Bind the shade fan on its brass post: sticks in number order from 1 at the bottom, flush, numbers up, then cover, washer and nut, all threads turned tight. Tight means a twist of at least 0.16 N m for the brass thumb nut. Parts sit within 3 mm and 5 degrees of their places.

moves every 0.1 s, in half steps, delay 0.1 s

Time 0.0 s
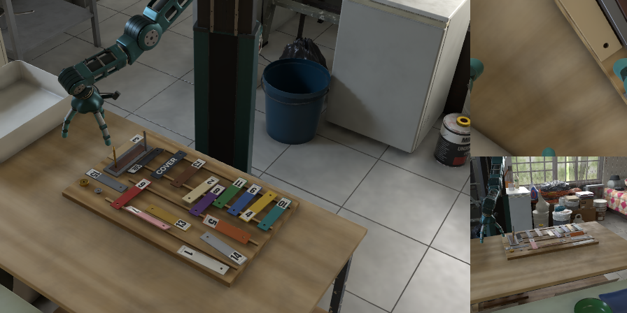C540 R392815655500600500477500403148t500416653i573542653m427542653e435740681

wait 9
R500498498
R491490493498500502500t500506500i495497500m505497500
R483480485496500504500t500512500i490494500m510494500
R474466476492500507500t500511500i490494500m510494500
R468454470491498509500t500508500i491495500m509495500
R464448466491498511500t500506500i491495500m509495500
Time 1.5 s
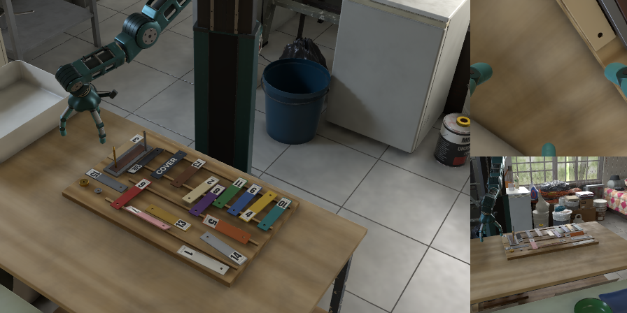C540 R388810652497600496477495403127t500428653i562536653m438536653e433736680

R462446467491500511500t500505500i491495500m509495500
R464446466491500511500t500506500i491495500m509495500
R464444466491498511500t500507500i491495500m509495500
R459434463489498513500t500508500i490494500m510494500
R457426461487498513500t500508500i490494500m510494500
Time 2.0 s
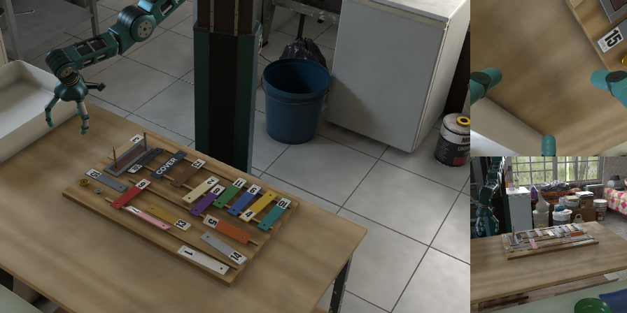C540 R378796643488598488479485403099t500438653i549528653m451528653e430727676

R472448474491500509500t500508500i490494498m510494498
R489480491496500504500t500508499i490494492m510494492
R500500500t500508500i490494488m510494488
Rt500510498i496498493m504498493
Rt500512492i496498493m504498493
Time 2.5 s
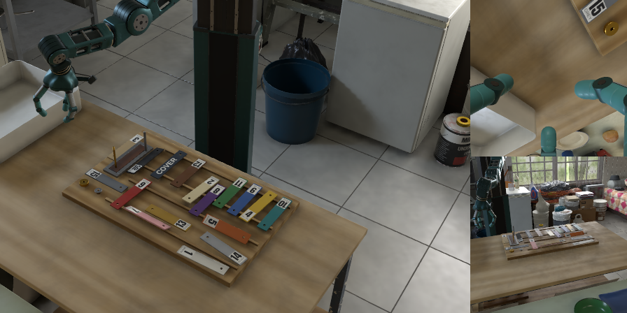C540 R373787639482597483481479404065t500451652i532518643m468518643e429724676

Rt500512489
Rt500506493
Rt500503494
Rt500502496
Rt500503501i495497498m505497498
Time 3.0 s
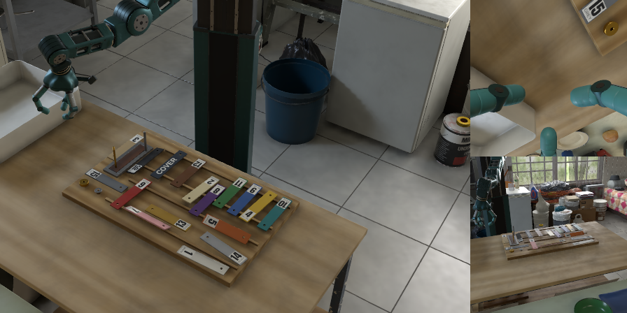C540 R373787638482597483481479404051t500465640i529517638m471517638e429724676

Rt500499502i501500500m499500500
Rt500501499i501500500m499500500
Rt500500497
R500500500 B500500505
B500500513
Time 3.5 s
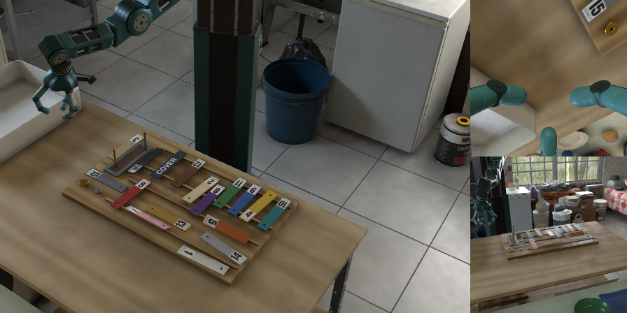C540 R373787638482597483481479404050t500466639i528516638m472516638e429724675

B500500523
R502500498 B500500533
B500500542
B500500551
R502500498 B500500558
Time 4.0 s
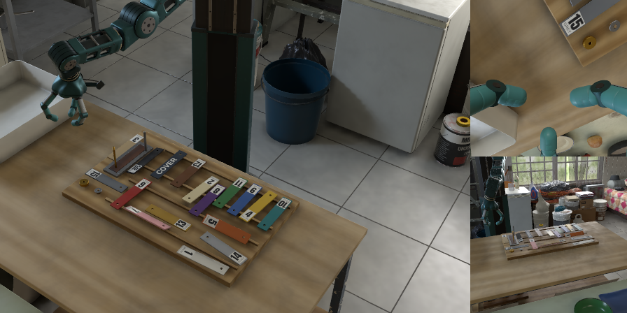C540 R385787626484597481491479403050t500466639i529516638m471516638e438724668

B500500565
R502498498 B500500571
B500500577
B500500581
R502500501 B500500584
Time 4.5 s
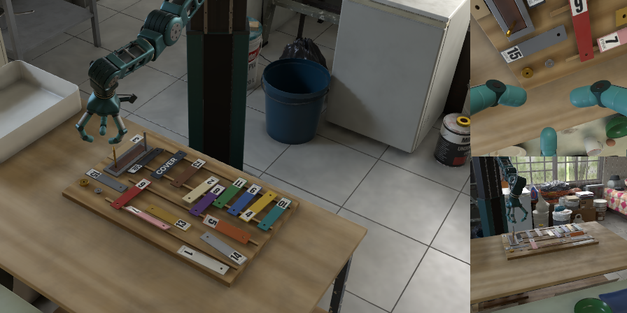C540 R418787603489597478515479403050t500466639i529516638m471516638e461724657

B500500586
B500500587
B500500587
B500500586
B500500583
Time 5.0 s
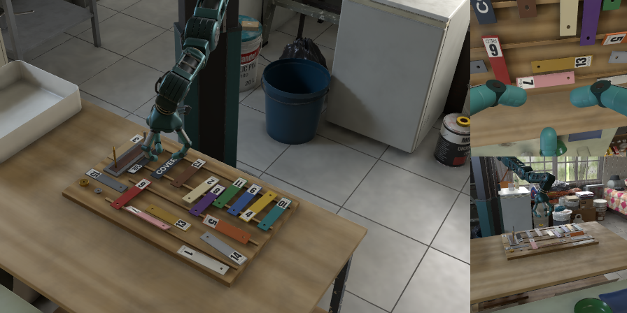C540 R466787588497597475544479412050t500466639i529516638m471516638e490724651

B500500579
B500500574
B500500569
B500500563
B500500556
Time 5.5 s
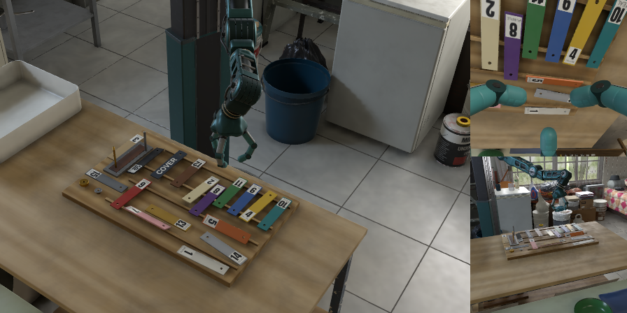C540 R509787587503597475565479427050t500466639i529516638m471516638e515724654

B500500548
R497500500 B500500538
B500500529
B500500519
R497500499 B500500510
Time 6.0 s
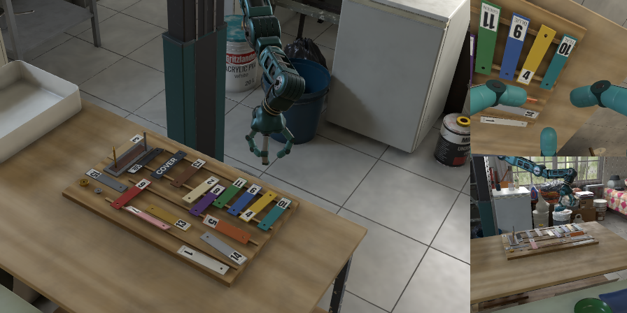C540 R532787591507597476575479437050t500466639i529517638m471516638e527724658

R497500499 B504500503
B514500499
B528500498
B541500499
B552500499
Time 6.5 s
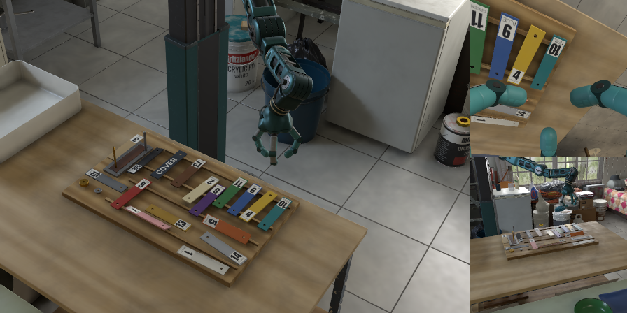C540 R538786587508597476576479438050t500466639i529517638m471516638e534724651

B560500499
B566500498
B567500498
B566500498
B561500499
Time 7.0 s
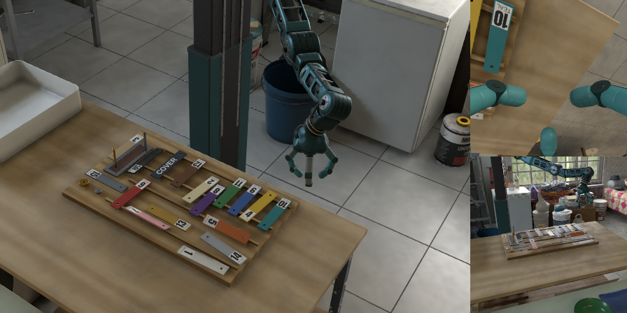C540 R565787563507597476575479438050t500466639i529517638m471516638e558724630

B554500499
B544500499
B533500499
B518500500
B506500499
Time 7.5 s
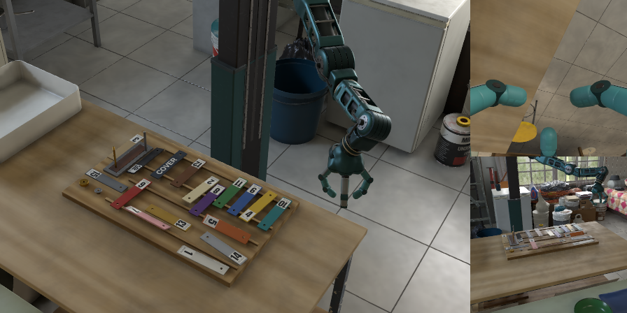C540 R580788549506597476575480437050t500466639i529517638m471516638e573724616

B500500494
B500500486
B501500477
R501502497 B502500469
B502500461
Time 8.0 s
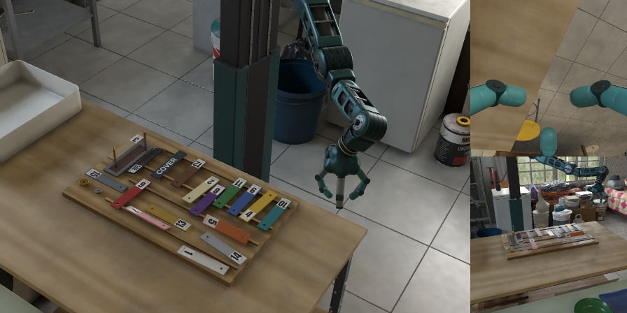C540 R572787547506597476572479434050t500466639i529517638m471516638e568724614

B502500454
R496500501 B503500446
B503500441
B504500435
R501500499 B504500429
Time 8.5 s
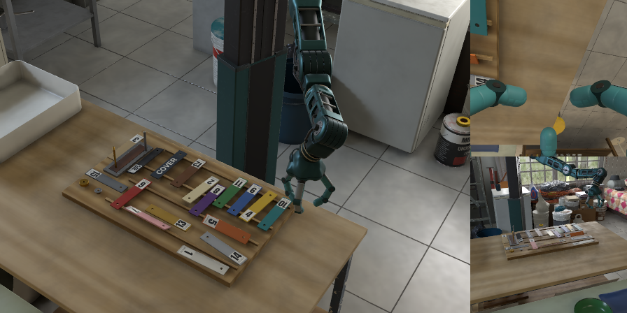C540 R543787543501597475559479422050t500466639i529517638m471516638e551724609

B504500424
R498500499 B504500420
R496498502500502500500 B505500416
B505500414
B505499412
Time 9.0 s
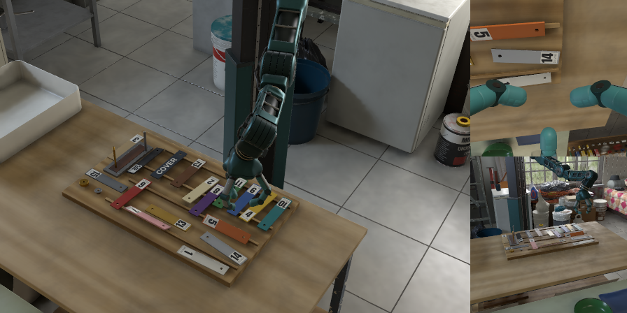C540 R499787546494597476535479409050t500466639i529517638m471516638e524724608

B505499411
B505499411
B504499412
B504499412
B505499415
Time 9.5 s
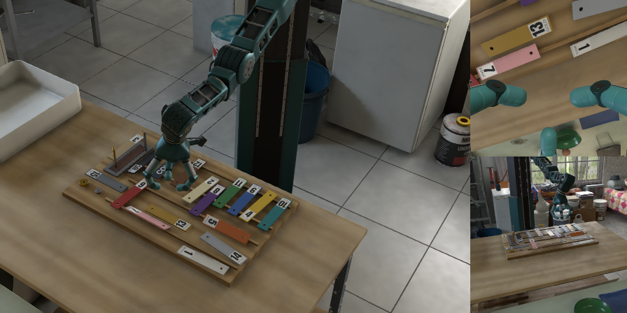C540 R453787565487597479504479402050t500466639i529517638m471516638e496724616

R500500500 B505499418
B504499422
B504500426
B504500431
B504500437
